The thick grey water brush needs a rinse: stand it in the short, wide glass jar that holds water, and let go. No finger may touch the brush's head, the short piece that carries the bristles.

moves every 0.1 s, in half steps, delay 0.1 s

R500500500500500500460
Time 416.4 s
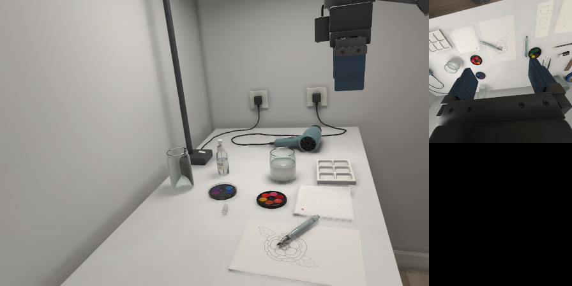C521 R555530377500600500468500405094

R499508504496506499460
R498520510490514498460
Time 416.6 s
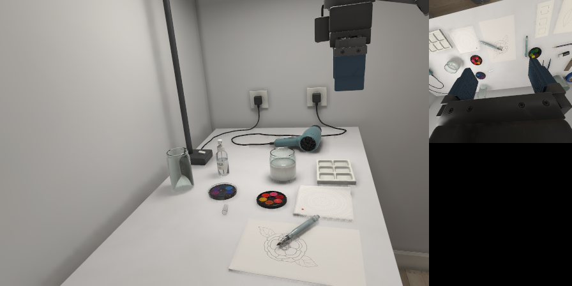C521 R555531377500600500468500405094

R497538518484528497500
R493554525476544496460
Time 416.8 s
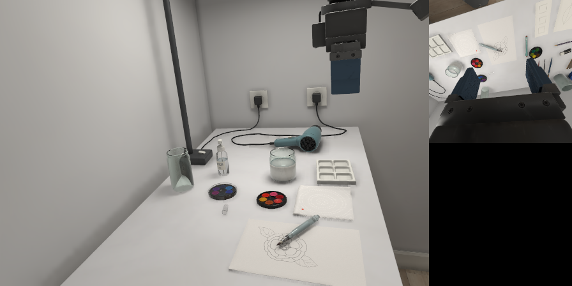C521 R554533379500600495461496408081

R492566531472554495468
R492572533471560494500
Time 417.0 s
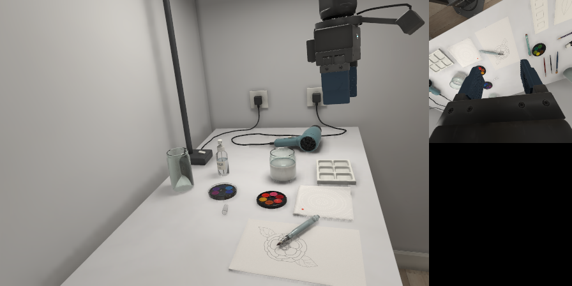C521 R554540382501599486445488417063

R490574533471562494500
R490574531473564493500
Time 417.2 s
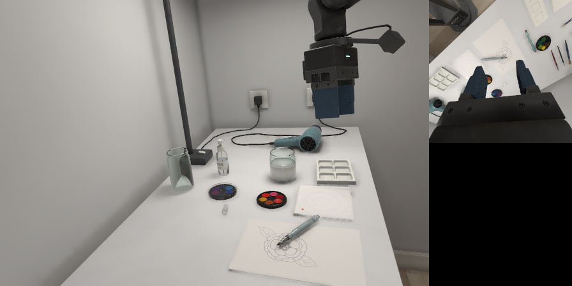C521 R553548385498597475428481433050

R490574531475564491500
R490572531477566492500
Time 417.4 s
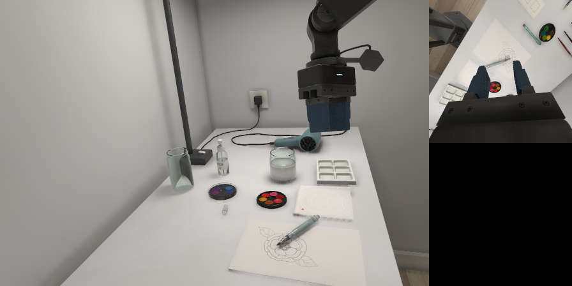C521 R552556388494594466414478455044

R490572533479566492500
R490574533481566492500
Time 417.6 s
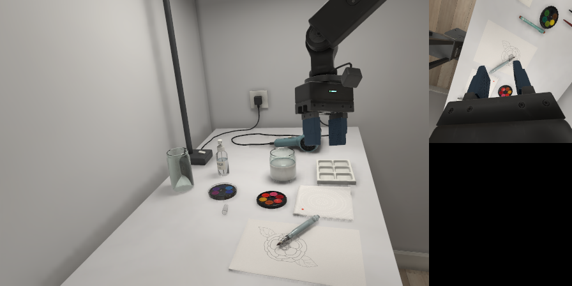C521 R550564392488591460405479479044

R490576531483566491500
R490576531486566489500
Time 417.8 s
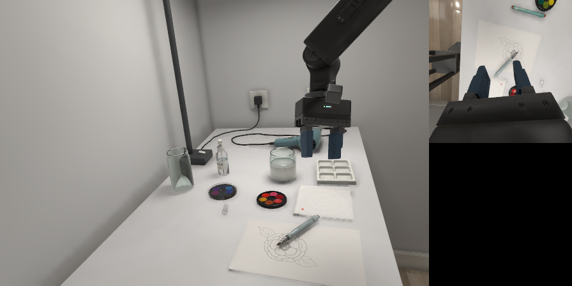C521 R549572395481589458402481505044

R490576531488566488500
R490578531490566488500
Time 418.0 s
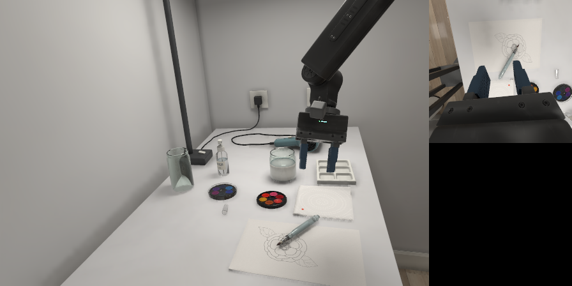C521 R548580399475587459405486529044

R492578531492566486500
R493576529494562487500
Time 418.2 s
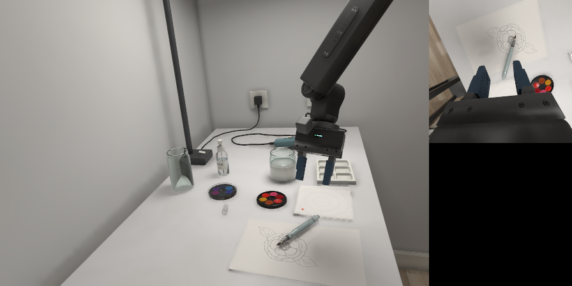C521 R547589402469587462415492552044

R493564525496552489500
R497546518498536491500
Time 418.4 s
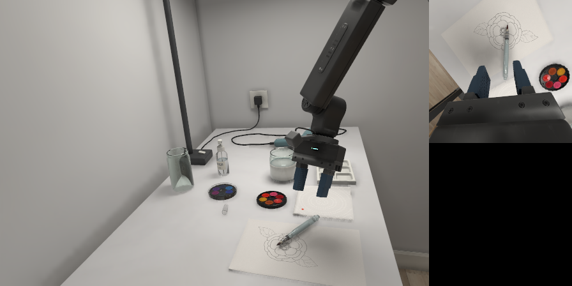C521 R546597405466588468429498570044

R498526510499520496500
R499510504500508498500
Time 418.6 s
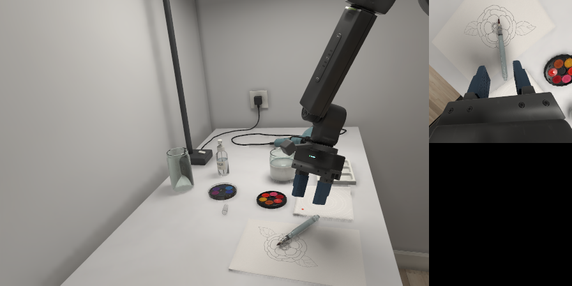C521 R546601407465589471437500578044

hold
hold
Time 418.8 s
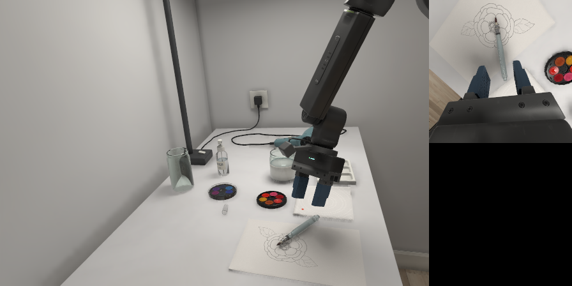C521 R546602407465589472439500579044

R504512503500500502487
R507526505
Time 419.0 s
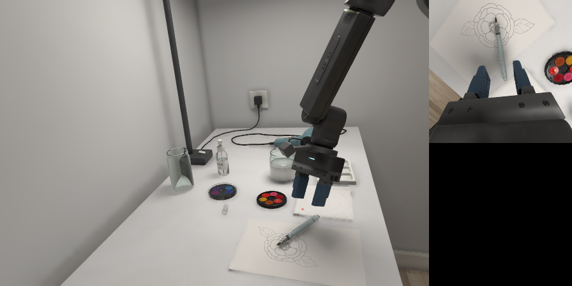C521 R546602407464589472439500579044

R509540508
R507548507502500500500
